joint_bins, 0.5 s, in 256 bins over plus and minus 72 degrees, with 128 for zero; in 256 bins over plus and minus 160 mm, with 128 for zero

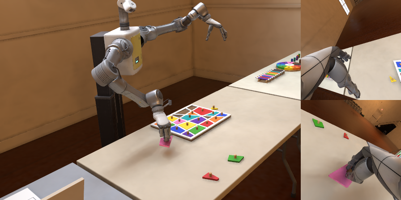R joints 21 89 -76 130 15 -76 137, 400 -503 85, 0 -1 -100, 51 -86 0, 6, tips 16 36 134, 26 59 135, 7 59 135, -11 45 67. L joints 68 70 -41 124 69 -92 64, 625 264 477, 0 0 -100, -100 0 0, 104, tips 9 10 133, 25 -112 135, 7 -113 135, -11 -113 131. Torso joints 764. Base. Camera 740 -1995 892, -25 90 -35, 97 24 -7

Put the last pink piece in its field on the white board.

132 118 118 139 99 137 93 0 128 128 128 128 128 128 128 128 128 128 128 128 128 128 128 128 128 128 128 255 128 128 128 128 128 128 128 128 128 128 128 128 127 128 128 128
